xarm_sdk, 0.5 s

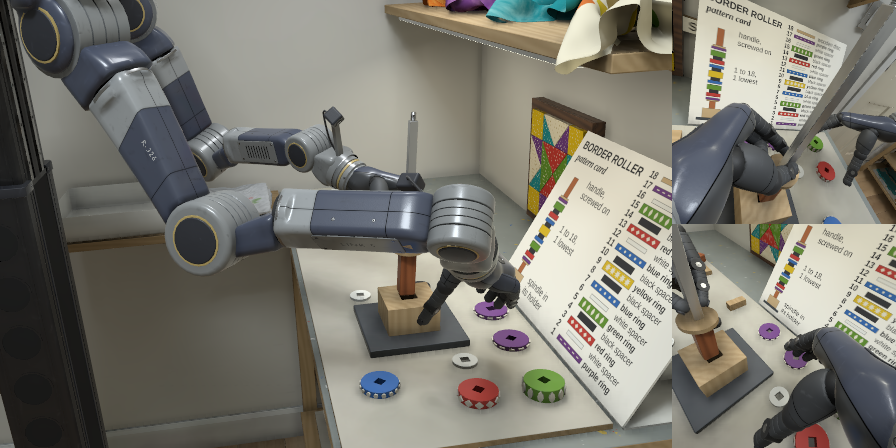R 537 -310 110, -24 41 -88, 87 50 0, 96, tips 15 -12 123, 21 106 124, 4 106 125, -13 107 122, -28 104 102. L 500 -182 170, 3 -86 -50, -100 -4 0, 0, tips 16 -36 124, 16 -58 126, 7 -45 63, -10 -43 56, -22 -42 51. Base. Camera 290 -1111 544, 10 93 -35, 99 -13 -5
right.set_servo_cartesian([537.0, -310.3, 110.2, 179.8, -28.3, 120.1])
right.set_gripper_position(850)
right.move_thumb(14.9, -12.0, 123.1)
right.move_index(21.1, 105.7, 124.2)
right.move_middle(3.9, 106.3, 125.3)
right.move_ring(-12.5, 106.7, 121.6)
right.move_little(-28.1, 104.4, 102.2)
left.set_servo_cartesian([500.0, -182.1, 170.3, 179.6, -59.8, -87.3])
left.set_gripper_position(3)
left.move_thumb(16.0, -36.0, 124.0)
left.move_index(15.8, -57.6, 125.6)
left.move_middle(6.5, -45.1, 62.8)
left.move_ring(-10.2, -42.7, 55.6)
left.move_little(-21.9, -41.8, 51.3)
base.move(0.0, 0.0, 0.0)

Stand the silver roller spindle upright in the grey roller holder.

right.set_servo_cartesian([537.2, -310.3, 110.0, 179.9, -28.3, 120.1])
left.set_servo_cartesian([502.2, -183.1, 162.8, 179.6, -59.8, -87.3])
left.set_gripper_position(0)
left.move_thumb(17.9, -49.8, 119.2)
left.move_index(18.8, -42.6, 119.6)
left.move_middle(6.5, -45.1, 62.6)
left.move_ring(-10.5, -42.2, 56.1)
left.move_little(-21.1, -40.9, 51.9)
base.move(0.1, 0.0, 0.0)
